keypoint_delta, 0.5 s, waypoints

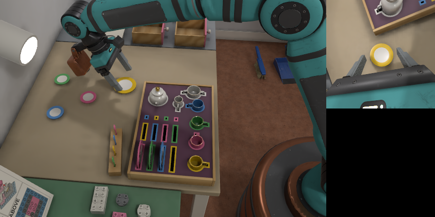R -132 689 710, 45 88 -12, -23 -1 -97, 88. Camera 731, 0 77 64, 100 0 0

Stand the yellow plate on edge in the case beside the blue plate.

R499526499500499502502501502
